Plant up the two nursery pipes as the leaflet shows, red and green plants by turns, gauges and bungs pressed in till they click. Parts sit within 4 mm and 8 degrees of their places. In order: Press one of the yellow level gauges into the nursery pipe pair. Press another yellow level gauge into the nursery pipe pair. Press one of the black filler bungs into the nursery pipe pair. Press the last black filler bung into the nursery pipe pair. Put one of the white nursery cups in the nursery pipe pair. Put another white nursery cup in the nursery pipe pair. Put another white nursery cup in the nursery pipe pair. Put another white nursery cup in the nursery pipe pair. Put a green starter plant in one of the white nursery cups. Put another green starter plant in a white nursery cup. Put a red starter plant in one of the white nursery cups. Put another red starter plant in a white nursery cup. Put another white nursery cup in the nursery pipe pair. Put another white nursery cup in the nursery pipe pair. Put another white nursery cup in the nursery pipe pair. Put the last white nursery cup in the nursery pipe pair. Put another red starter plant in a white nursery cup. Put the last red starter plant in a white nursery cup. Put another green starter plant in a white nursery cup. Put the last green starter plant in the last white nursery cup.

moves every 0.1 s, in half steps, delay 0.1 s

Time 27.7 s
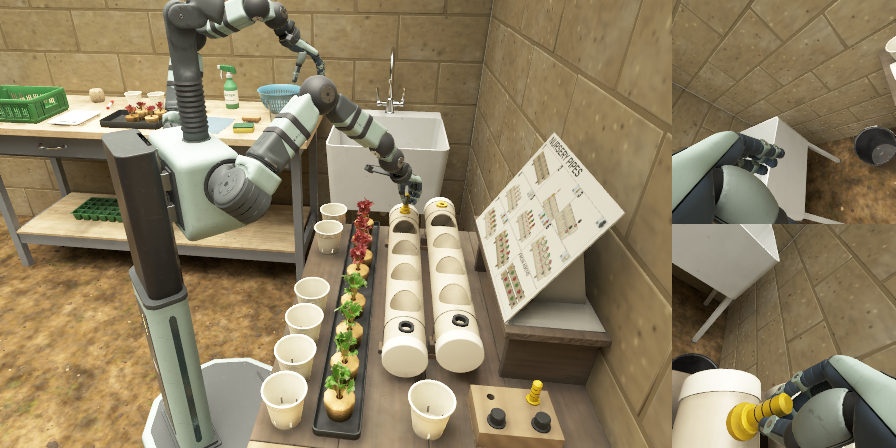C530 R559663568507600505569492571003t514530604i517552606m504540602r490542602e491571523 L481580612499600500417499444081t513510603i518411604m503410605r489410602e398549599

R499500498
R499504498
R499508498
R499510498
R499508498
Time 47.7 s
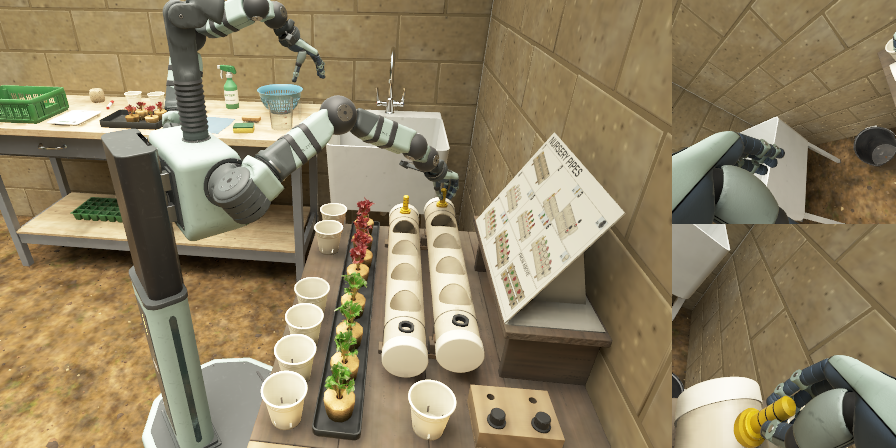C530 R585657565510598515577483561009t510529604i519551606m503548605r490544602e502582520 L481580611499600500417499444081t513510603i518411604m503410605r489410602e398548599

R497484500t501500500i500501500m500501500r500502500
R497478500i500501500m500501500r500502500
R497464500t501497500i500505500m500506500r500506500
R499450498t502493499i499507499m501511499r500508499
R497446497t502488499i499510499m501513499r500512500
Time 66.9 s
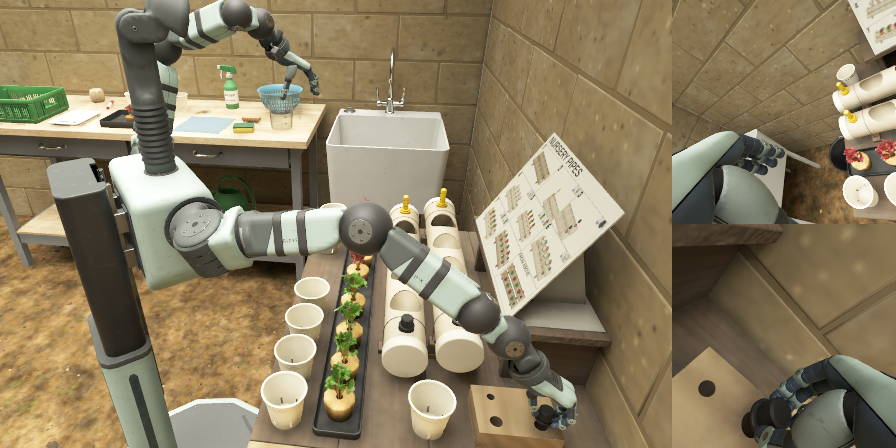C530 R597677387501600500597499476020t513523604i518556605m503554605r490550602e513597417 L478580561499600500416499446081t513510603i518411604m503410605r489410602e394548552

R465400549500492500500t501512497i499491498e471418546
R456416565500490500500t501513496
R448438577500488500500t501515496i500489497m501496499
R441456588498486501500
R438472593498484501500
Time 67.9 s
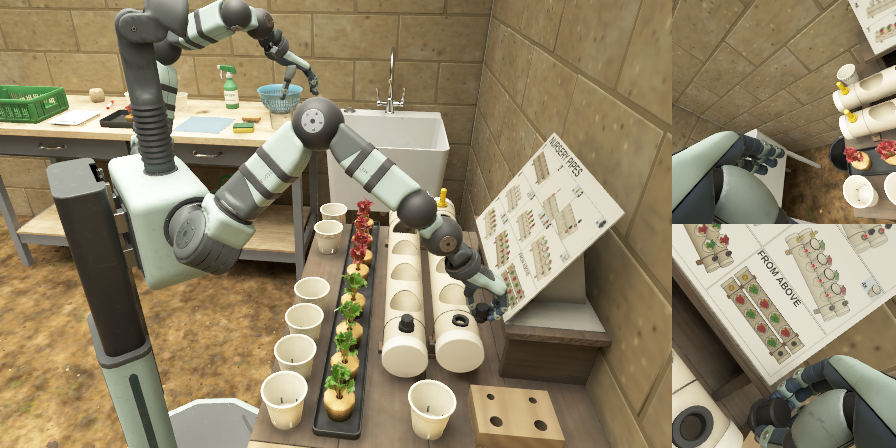C530 R573651427502600500600498497019t513523604i518556605m504554605r490550602e493563447 L478580561499600500416499446081t513510603i518411604m503411605r489410602e394548551

R481518527
R492506509500498500500
hold
hold
R496506495503500503500t501509498
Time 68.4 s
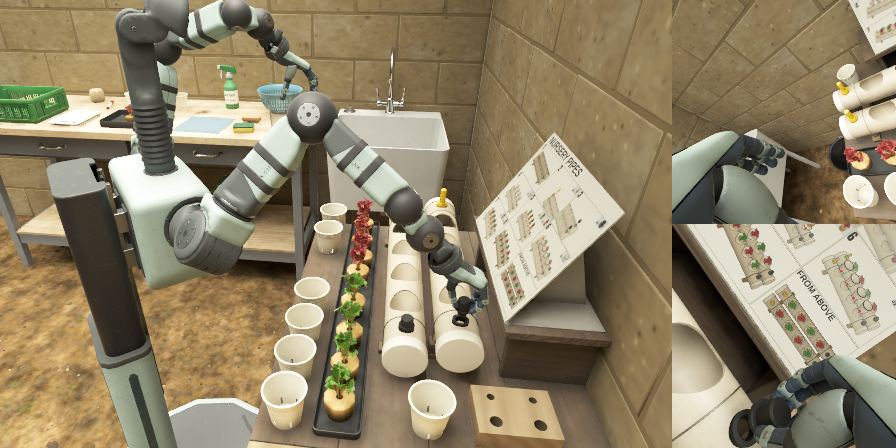C530 R569654434502600500600498501019t513523604i518556606m504554605r490550602e491563451 L478580561499600500416499446081t513510603i518411604m503410605r489410602e394549551

R495516494504500505500t501508498i499493498m500498499
R496518495t500506498i499494498
R499516498m500499500
R499516498t500506499i500495499
R497514500t501506499i500496499
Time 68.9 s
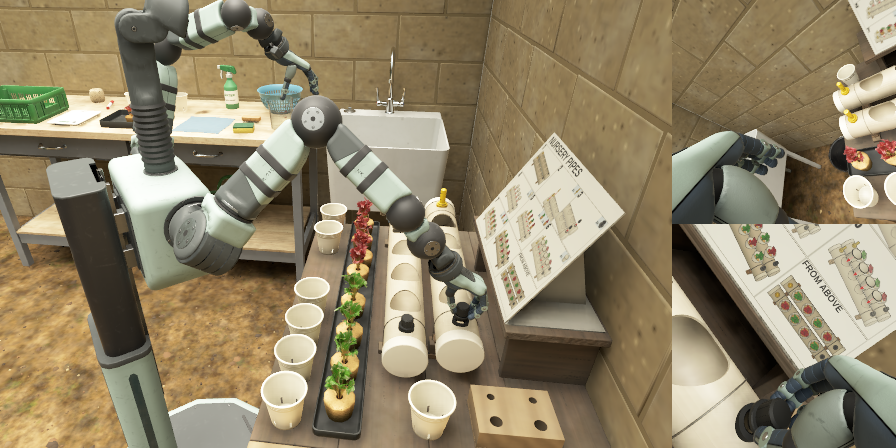C530 R568658433500600502600500501020t513522604i517556605m504554605r490550602e493564449 L478580561499600500416499446081t513510603i518411604m503410605r489410602e394549552

Ri500495499
R496506501
Rt501506499i500494499
hold
Rt501509498i500493498m500498499
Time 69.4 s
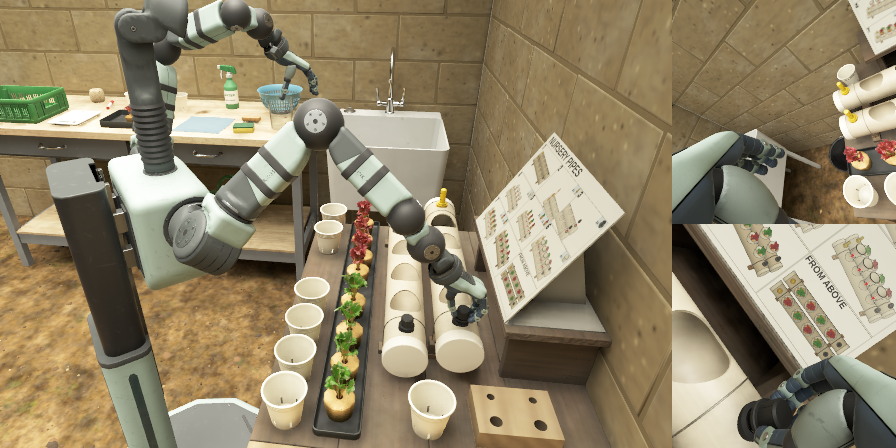C530 R569659433500600502600500501020t512522604i518556605m504555605r490550602e494565449 L478580561499600500416499446081t513510603i518411604m503410605r489410602e394549552

R496510501t502518494i499488496m500495498
R496514501t503526490i499483494m500493497
R496516501
R496518501t504526490i499482494m501492497r500499500
R496522501
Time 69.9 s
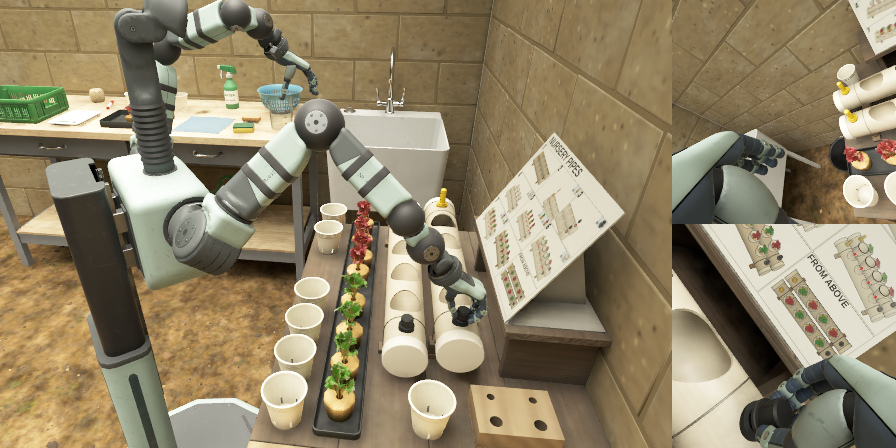C530 R568660433501600502600499501018t512524604i518556605m503554605r490550602e494566449 L477580562500600500416499446081t513510603i518411604m503410605r489410602e394549552

R496526501
R497530500
R497534500
R497538500
R506504498500500500500
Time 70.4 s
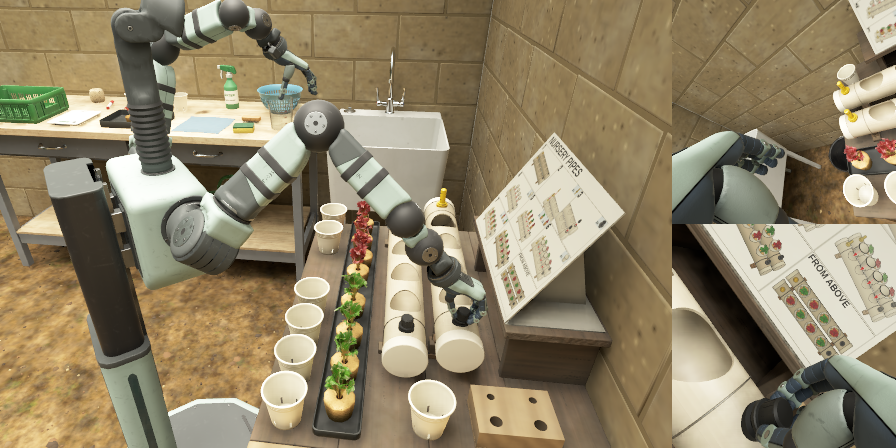C530 R568661433502600501600498501018t512524604i517556605m504554605r490549602e495566449 L477580562500600500416500446081t513510603i518411604m503411605r489410602e394549552

hold
R505498496
Rt503528489i500486495m500495498
hold
hold
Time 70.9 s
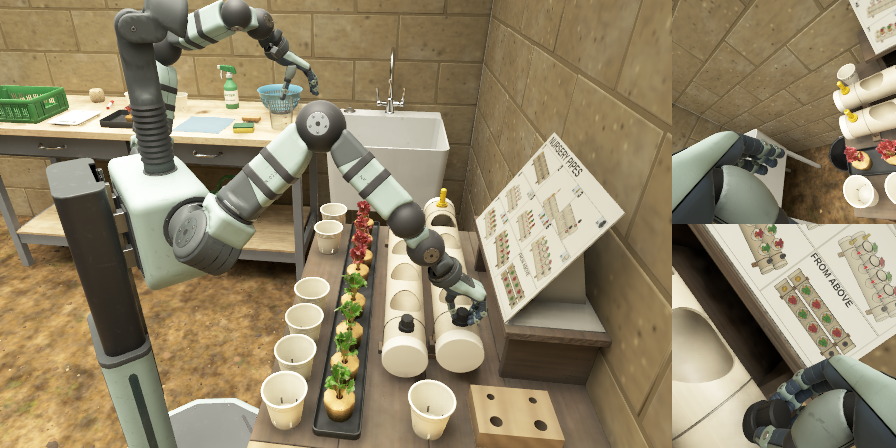C530 R569661434501600501600499502018t513522604i517554605m504552604r490549602e495566449 L478580562499600500416499446081t513510603i518411604m503410605r489410602e394549551

hold
R502494496
R502488496
R503488497
hold
hold
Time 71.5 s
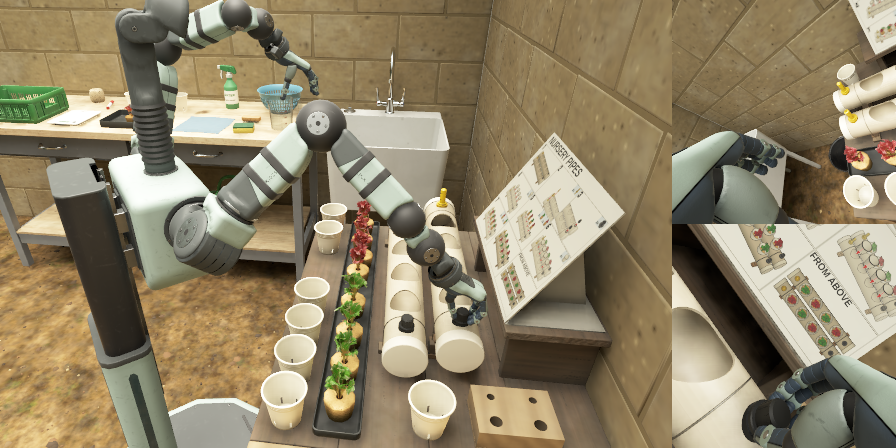C530 R569661433501600502600499501018t513522604i518554605m504553605r490549602e495566449 L478580562499600500416499446081t513510603i518411604m503410605r489410602e394549551

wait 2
R502494499
R503498497
R503504497
R503508497
R503508497
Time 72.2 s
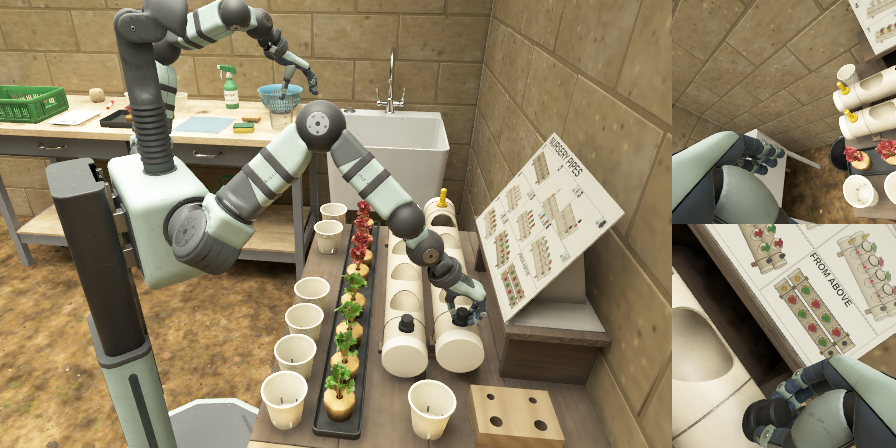C530 R569661433501600501600499501018t513523604i518554605m504553605r490549602e495566449 L477580562500600500416499446081t513510603i518411604m503410605r489410602e394548551

hold
R503508497
hold
Rt502521493i499489496m500496499
R502512496t500507499i500496499m500498500
Rt500499500i500501500m500501500
R502510496r500501500
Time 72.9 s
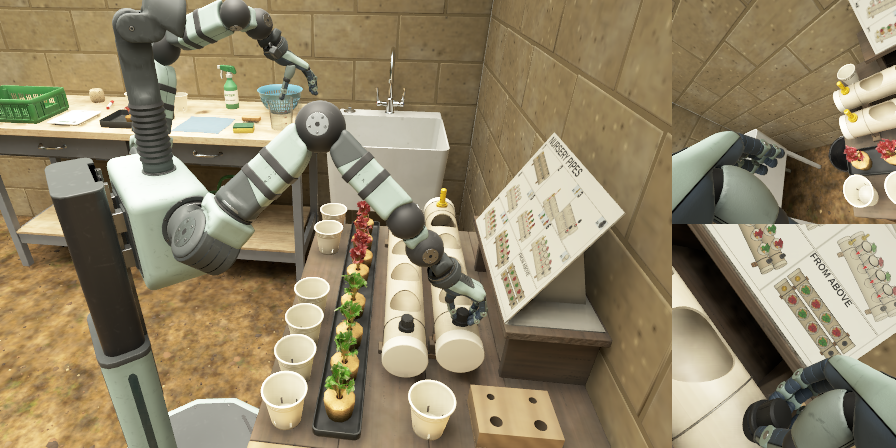C530 R569661433502600501600498501019t513522604i518554605m504552604r490549602e495567449 L477580562500600500416499446081t513510603i518411604m503410605r489410602e394549552

R500504497i500502500m500503500r500502500
R500498497t500501500i500502500m500504501
R499488496t500499499i500504500m500506501r500504500
R499472496t500496500i500506500m500508501r500508500
R499460498r500511500
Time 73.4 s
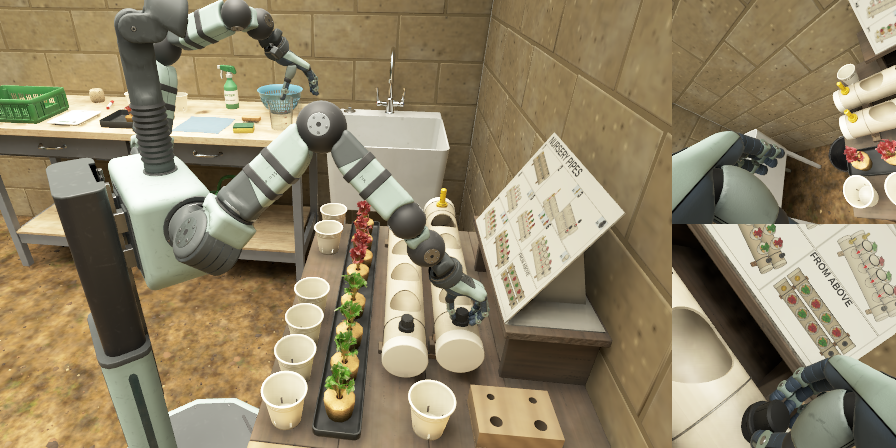C530 R569661433501600501600499501026t513518604i518557605m504555604r490551602e495566449 L478580562499600500416499446081t513510603i518411604m503411605r489410602e394549551

R496458501t500499500i499503500
R496462501t500501500
R497476500
hold
hold
